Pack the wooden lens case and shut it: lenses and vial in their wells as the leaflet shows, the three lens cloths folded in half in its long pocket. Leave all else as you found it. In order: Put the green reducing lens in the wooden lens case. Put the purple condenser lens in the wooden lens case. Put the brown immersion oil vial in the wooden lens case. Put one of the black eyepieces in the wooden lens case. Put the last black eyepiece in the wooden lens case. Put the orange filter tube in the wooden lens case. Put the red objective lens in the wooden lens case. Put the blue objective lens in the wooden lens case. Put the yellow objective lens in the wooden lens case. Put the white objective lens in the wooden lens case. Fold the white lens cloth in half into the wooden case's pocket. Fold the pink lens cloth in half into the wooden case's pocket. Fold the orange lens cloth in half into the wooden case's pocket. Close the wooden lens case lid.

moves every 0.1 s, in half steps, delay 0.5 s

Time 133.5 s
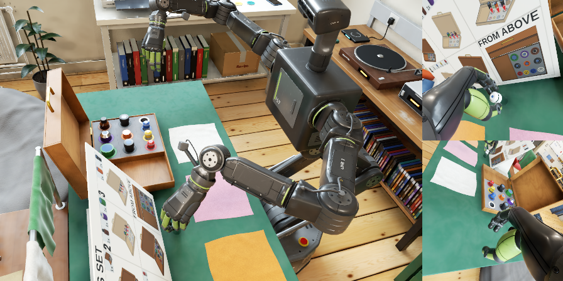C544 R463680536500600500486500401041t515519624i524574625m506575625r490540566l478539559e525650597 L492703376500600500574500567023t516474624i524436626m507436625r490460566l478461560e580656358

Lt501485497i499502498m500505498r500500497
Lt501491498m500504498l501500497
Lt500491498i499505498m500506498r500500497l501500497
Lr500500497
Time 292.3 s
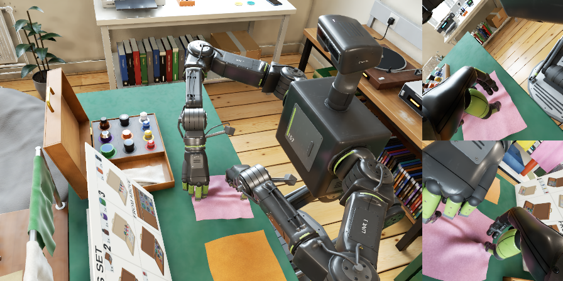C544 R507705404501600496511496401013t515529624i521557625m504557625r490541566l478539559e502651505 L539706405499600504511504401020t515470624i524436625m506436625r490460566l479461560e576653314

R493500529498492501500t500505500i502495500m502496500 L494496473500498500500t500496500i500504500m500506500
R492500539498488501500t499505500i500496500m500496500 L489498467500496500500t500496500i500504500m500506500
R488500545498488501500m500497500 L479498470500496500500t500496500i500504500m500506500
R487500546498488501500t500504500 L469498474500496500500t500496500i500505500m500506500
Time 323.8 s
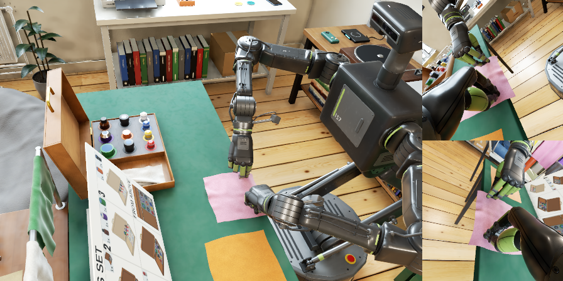C544 R542711430501600493496493400000t516547622i526546624m506547624r490543556l478542551e547657532 L553712395496599510529511405000t516451622i522448626m505455623r490457556l478458551e628662339

hold
hold
hold
hold
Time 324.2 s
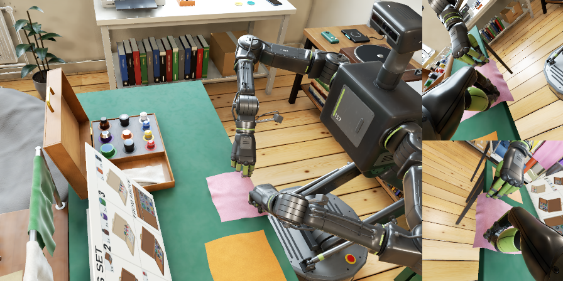C544 R544711430501600493496493400000t516547622i526546624m506547624r490543556l478542551e547657533 L555712395496599510529511405000t516451622i522448626m505455623r490457556l478458551e629662339

hold
hold
hold
hold
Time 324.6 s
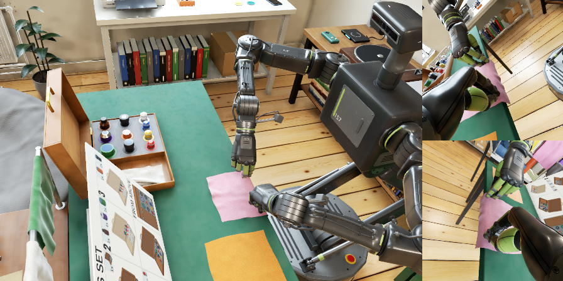C544 R544711430501600493496493400000t516547622i526546624m506547624r490543556l478542551e547657533 L555712395496599510529511405000t516451622i522448626m505455623r490457556l478458551e630662339

hold
hold
hold
hold
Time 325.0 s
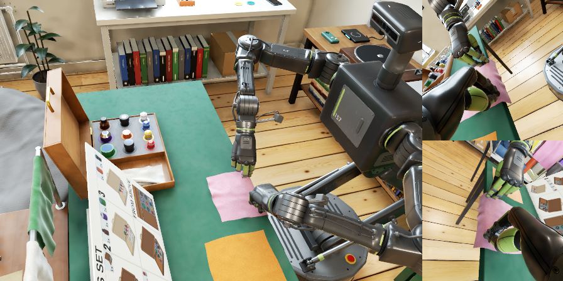C544 R544711430501600493496493400000t516547622i526546624m506547624r490543556l478542551e547657533 L555712395496599510529511405000t516451622i522448626m505455623r490457556l478458551e629662339

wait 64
R504494503 L503496501
R502486504e501490497 L503488501
R493478499e501488497 L496480500
R485478497e500494496 L486476499
R471484493e498500488 L470482496
R463494491e498502488 L459494493
R463506491t501508497i496498498m500497497r499501498l500501498 L458506494t502485493i498514494m500505496
R468514492t499503499i498500500m499499499 L465512494r500500501l501501501
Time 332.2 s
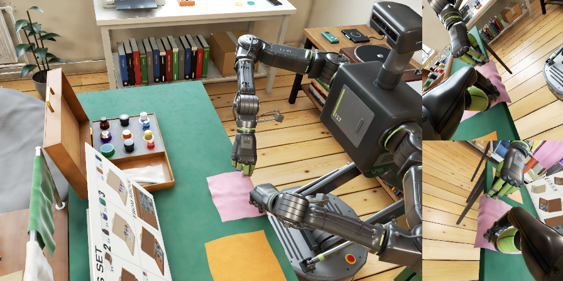C544 R544710430502600494496494400000t516547622i526546624m506547624r490543556l478542551e547655533 L555711395497599510529511405000t516451622i522448626m505455623r490457556l478458551e629661339

R482514496t499498500i499502500m499502500r500501498 L481514499t500491496i498510496m499502498r499499498l500500499
R496514500t499497500r500499501l500499502 L496514500t498495497i498507497m498501499l500499498e492502502
R504510503t500497500i499499500r500498503l501498503 L503510501t498501500i499504499m499498501l500499498e498500501
R504506503r500498504l501498504 L503504501t499504501i499503499m500500501l501500500e498502501
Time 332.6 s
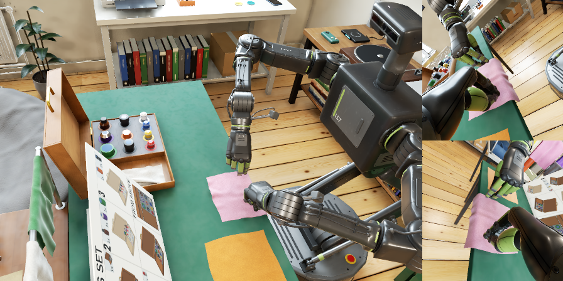C544 R538708429502600494496494400000t516547622i526546624m506547624r490543556l478542551e546656530 L548709394497599510529511405000t516451622i522448626m505455623r490457556l478458551e623661342

R501504502t501503499i498494498m500495499r500499504l501499503 Lt500493497i497508497m500505499r500501503l501501502e497502499
Rt502515494i496489496m499490496 Lt502481490i496513494m499510495l501501503
R505504504t504526487i494484493m499485492r500501500l501500500 L505504502t503475486i495516492m499512492r500501502l500501502
R508504507t504525487r500501498l500501498 L511504503t503476487i494516492r500500499l500500499
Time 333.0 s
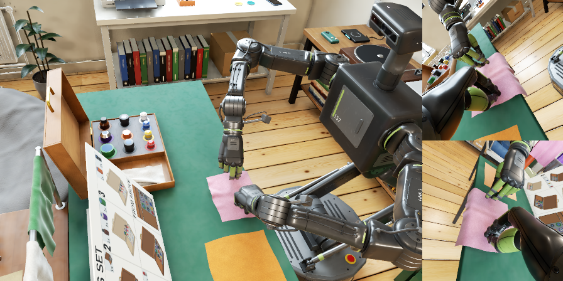C544 R534711428502600494496494400000t515546622i525550625m505550625r490543555l478542550e546658529 L545712393497599510529511405000t516451621i525448626m505454623r489457555l478458550e621662343

R516502509i495485493r500501497 L517504506l500500499
R524502510i494485493l500501498 L521504509i496518492m498510493r500499499
R526502511 L527504508i494516492
R529502511i495483492r500500499 L530504509i494516493
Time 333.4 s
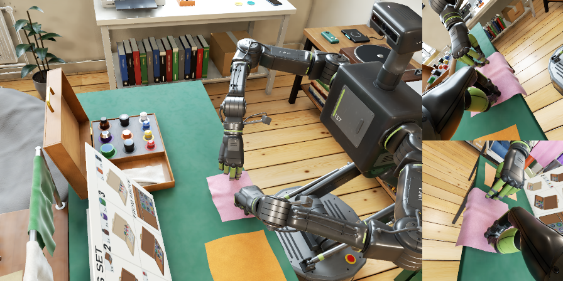C544 R534711427502600493496493400000t514547621i524549625m503546624r490542560l478540554e546658529 L545712393497599510529511405000t517452622i526449625m506455624r490458557l478459552e621662342

R526502511 L527504508
R521502509t503522488 L522502506i493513494
R513502507i494485493 L516502505
R510502506 L513502502t502480489m499506497
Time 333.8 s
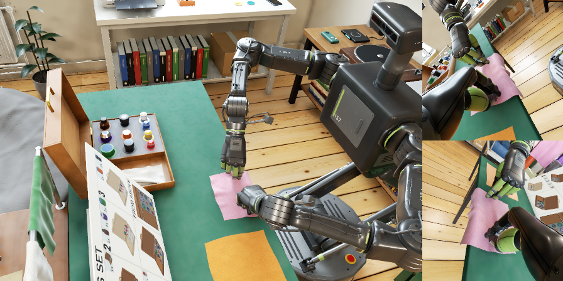C544 R537711429502600493496493400000t516549621i524549625m506546624r490543557l478542552e546657531 L548712394496599510529511405000t517451621i524449625m506456623r490457556l478459551e624662341

R507502505
L505502502
hold
hold
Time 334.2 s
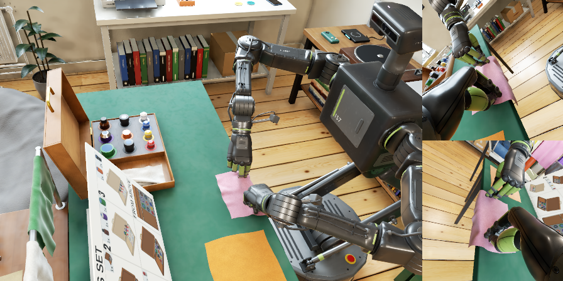C544 R542711430501600493496493400000t516549621i525548625m506546624r490543556l478542551e547657532 L552712395496599510529511405000t517448620i526453624m505460620r490457556l478459551e627662340

hold
hold
hold
hold
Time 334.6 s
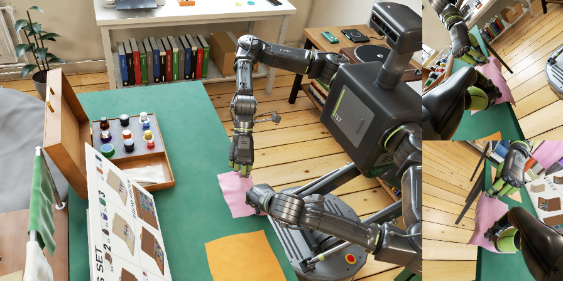C544 R542711430501600493496493400000t516549621i524548625m506546624r490543556l478542551e547657532 L553712395497599510529511405000t517447621i526453624m505460620r490457556l478459551e627662340

hold
hold
hold
hold
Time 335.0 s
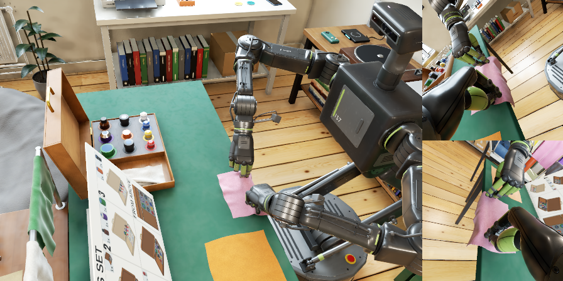C544 R542711430501600493496493400000t516549621i524548625m506546624r490543556l478542551e547657532 L553712395497599510529511405000t517447621i526453624m505460621r490457556l478459551e627662340

hold
hold
hold
hold
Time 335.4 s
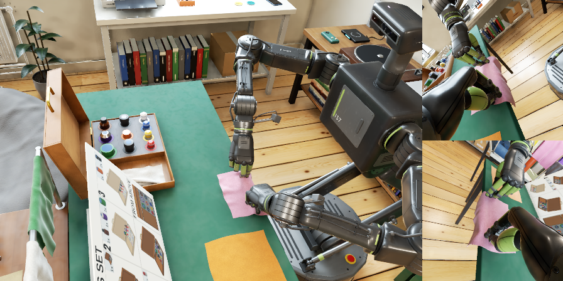C544 R542711430501600493496493400000t516549621i524548625m506546624r490543556l478542551e547657532 L553712395497599510529511405000t517447621i526453624m505460621r490457556l478459551e627662340

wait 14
Re500500500 Le500518500
Le503538501
Le499544503
Le502548504
Le497548506
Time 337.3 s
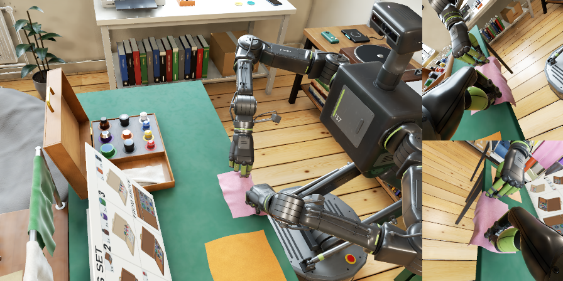C544 R542711430501600493496493400000t516549621i524548625m506546624r490543556l478542551e547657532 L553712395497599510529511405000t517447620i526453624m505460621r490457556l478459551e627662340

Le498548508
Le497550511
Le496550514
Le495550516
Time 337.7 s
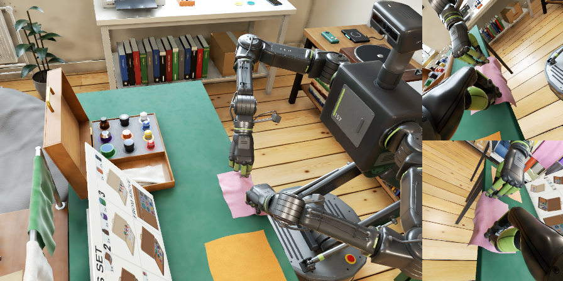C544 R542711430501600493496493400000t516549621i524548625m506546624r490543556l478542551e547656532 L553712395497599510529511405000t517447620i526453624m505460621r490457556l478459551e628671340

Le495552519
Le492554523
Le489554526
Le489554529
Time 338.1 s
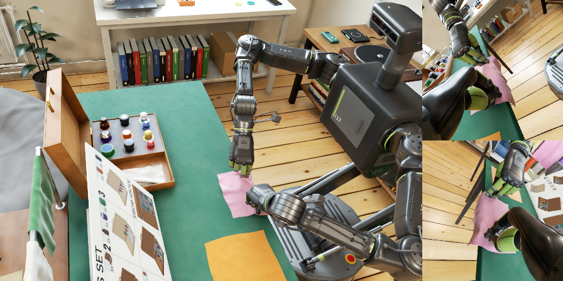C544 R542711430501600493496493400000t516549621i524548625m506546624r490543556l478542551e547656532 L553712395497599510529511405000t517447620i526453624m505460621r490457556l478459551e627681342

Le486552533
Le485552538
Le482550542
L503494501t502486492i495508496m500501498e484536534
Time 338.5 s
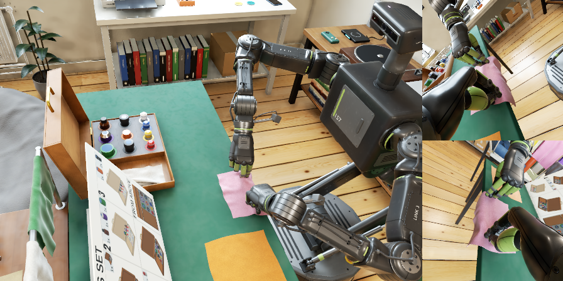C544 R542711430501600493496493400000t516549621i524548625m506546624r490543556l478542551e547656532 L553712395497599510529511405000t517447620i526453624m505460621r490457556l478459551e625691347

L503484501t500507501i497493501m501485504r500501502l501502502
L501476502t499527504i499476502m503469506r500501505l501501505
L501472502t498535505i498473501m501466506r500502508l501502507
L505478502499502507500i499476501m502472507
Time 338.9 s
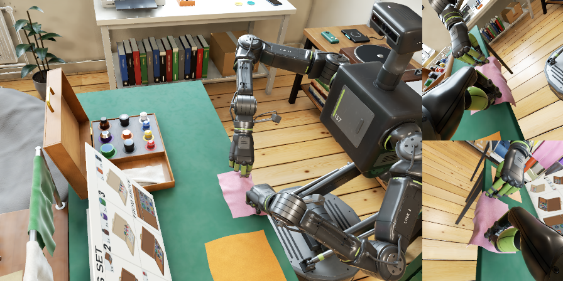C544 R542711430502600493496493400000t516549621i524548625m506546624r490543556l478542551e547656532 L553712395497599510529511405000t517447620i526453624m505460621r490457556l478459551e622702354

L513482502498504522500t498518501i499490499m499487500r500501504l500501504
L521490500498506529500
L526494502497508531500r500500501
L529496502497508531500t500501500r500500501
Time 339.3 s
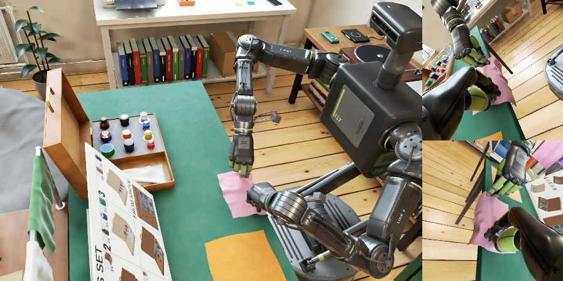C544 R542711430502600493496493400000t516549621i524548625m506546624r490543556l478542551e547656532 L553709395497599510529510405000t518456622i525439626m507445623r490458560l478460555e620703356

L531498503498508533500
L530500501498508533500
L530502501497506531500
L530502501499506530500
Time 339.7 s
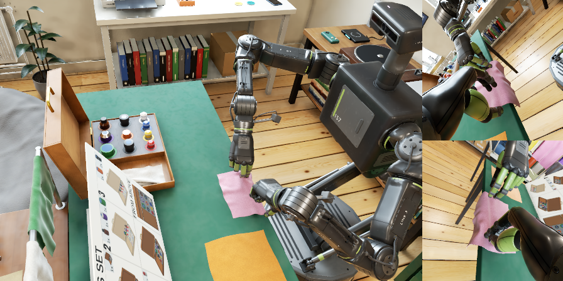C544 R542711430501600493496493400000t516549621i524548625m506546624r490543556l478542551e547656532 L556706395482598509524513404045t515483625i524423625m506423625r490459565l478461560e627705354

L530502501497508531500
L530502501497508531500
L530504501497508531500
L529506502497508531500
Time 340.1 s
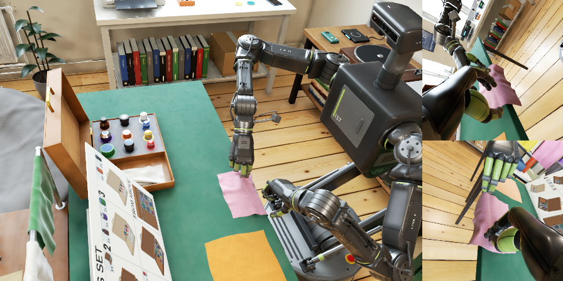C544 R542711430501600493496493400000t516549621i524548625m506546624r490543556l478542551e547656532 L561706396459591508514516402046t515483625i524423625m506423625r490459566l478461560e640710352

L527510503499508530500
L524516503499508530500
L522520502497506531500
L515522503497506531500
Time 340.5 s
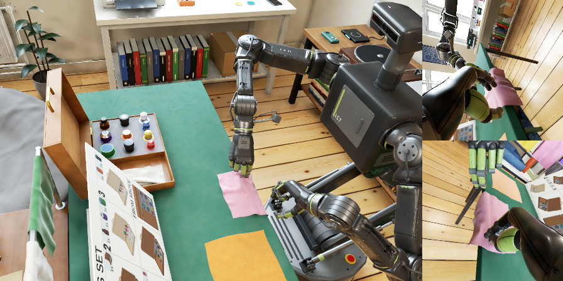C544 R542711430502600493496493400000t516549621i524548625m506546624r490543556l478542551e547656532 L567706396439579509506516401046t515483625i524423625m506423625r490459566l478461560e654714353

L510526501497508531500e542536555
L506528499495508532500
L504528500497506531500
L503528501497506531500
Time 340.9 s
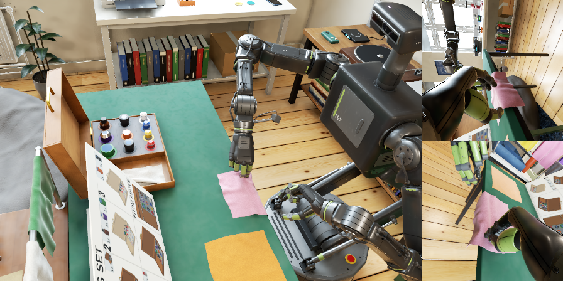C544 R542711430501600493496493400000t516549621i524548625m506546624r490543556l478542551e547656532 L571709396423563512496515401046t515483625i524423625m506423625r490459566l478461560e668721361

L501528502497508531500
L501528502495508532500e508524555
L500530500497508531500e501526559
L498528501497506527500
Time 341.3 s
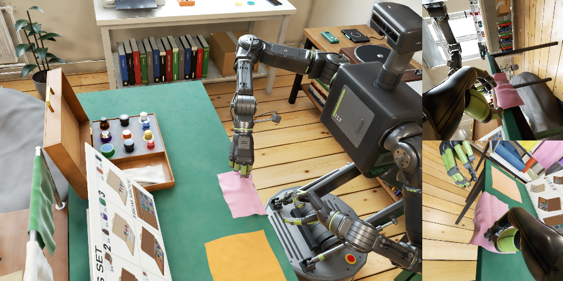C544 R542711430501600493496493400000t516549621i524548625m506546624r490543556l478542551e547656532 L573714396411543515488510401046t515483625i524423625m506423625r490459566l478461560e676728373

L496526500497504520500
L492524502498504513500
L489520501
L487516501
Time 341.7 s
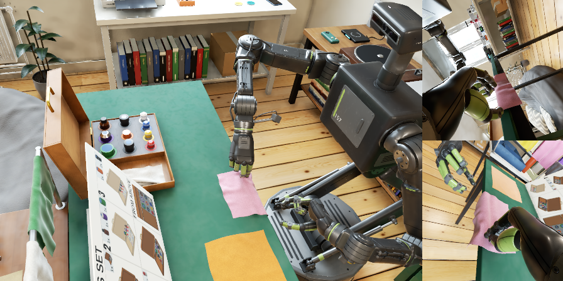C544 R543711430501600493496493400000t516549621i524548625m506546624r490543556l478542551e547656532 L573719396404521520481504402046t515483625i524423625m506423625r490459566l478461560e679733385

L485510502
L488506502
L492504502
hold
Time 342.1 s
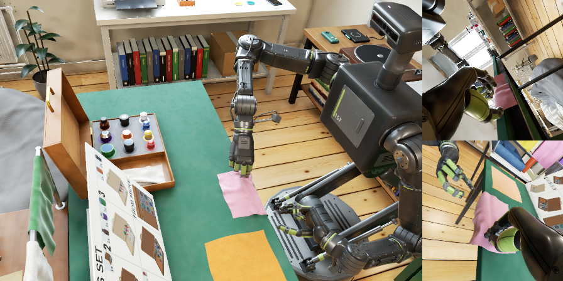C544 R543711430501600493496493400000t516549621i524548625m506546624r490543556l478542551e547656532 L572725396403508523477500403046t515483625i524423625m506423625r490459566l478461560e677735389

hold
L500498500
hold
hold
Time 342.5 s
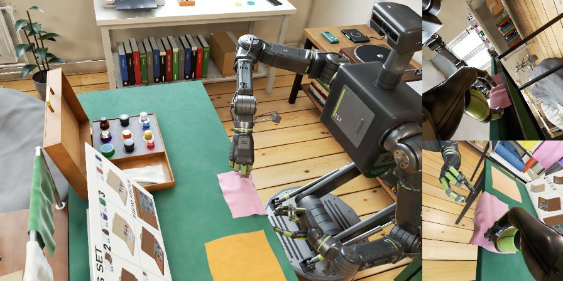C544 R543711430501600493496493400000t516549621i524548625m506546624r490543556l478542551e547656532 L569727396403509523477500403046t515483625i524423625m506423625r490459566l478461560e675736389

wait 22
L496498500
L488498500
L480498497
L476500497
L471500498
L470500499
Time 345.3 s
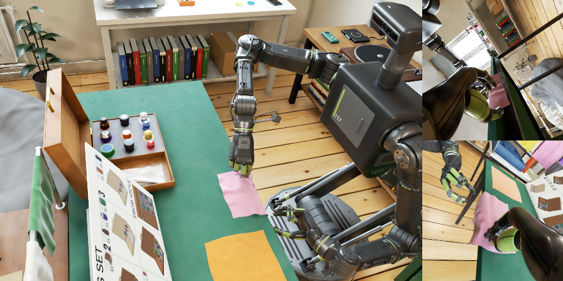C544 R543711430501600493496493400000t516549621i524548625m506546624r490543556l478542551e547656532 L568727396403509523477500403046t515483625i524423625m506423625r490459566l478461560e674736389

L475498505
L483498511
L492498514
L496498509
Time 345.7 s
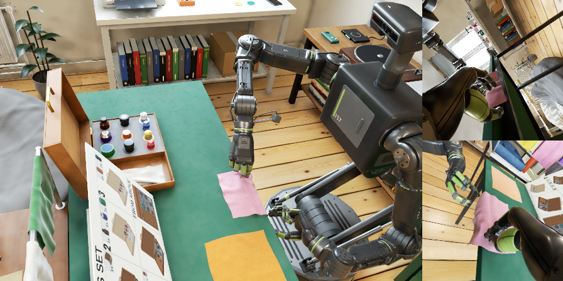C544 R543711430501600493496493400000t516549621i524548625m506546624r490543556l478542551e547656532 L563728395403509523477500403046t515483625i524423625m506423625r490459566l478461560e670736387

L498498505
hold
L501498502
hold
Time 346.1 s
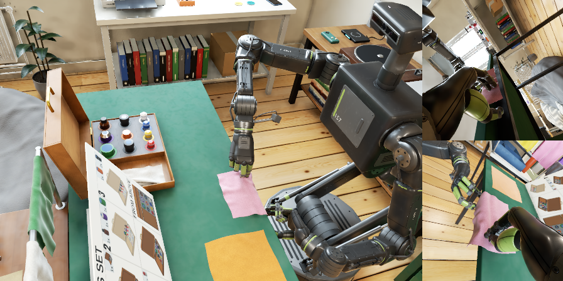C544 R542711430501600493496493400000t516549621i524548625m506546624r490543556l478542551e547656532 L559728397403509523477500403046t515483625i524423625m506423625r490459566l478461560e666737387

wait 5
Lt500494500i500505500m500505500
hold
Lt500494500i500505500m500505500
Lt500495500i500505500m500505500
Lt500495500i500505500m500505500
Lt500495500i500505500m500505500
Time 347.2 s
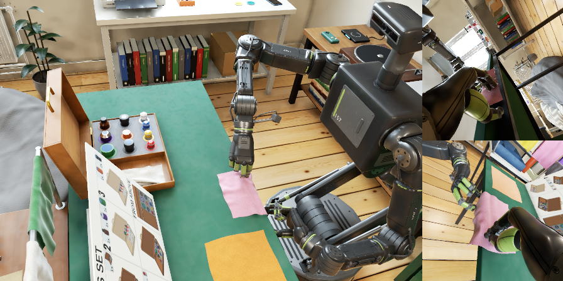C544 R542711430501600493496493400000t516549621i524548625m506546624r490543556l478542551e547656532 L559728397403509523477500403045t515483625i524423625m506423625r490459566l478461560e666737388

Lt500495500i500505500m500505500
Lt500495500i500505500m500505500
Lt500495500i500505500m500505500
Lt500495500i500505500m500505500
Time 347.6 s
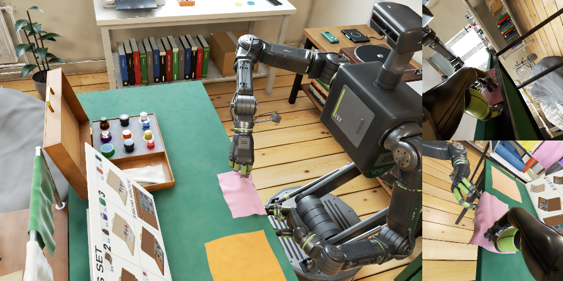C544 R542711430501600493496493400000t516549621i524548625m506546624r490543556l478542551e547656532 L559728397403509523477500403031t515476625i524430625m506430625r490459566l478461560e666737388

Lt500495500i500505500m500505500
Lt500495500i500505500m500505500
Lt500494500i500505500m500505500
Lt500494500i500505500m500505500
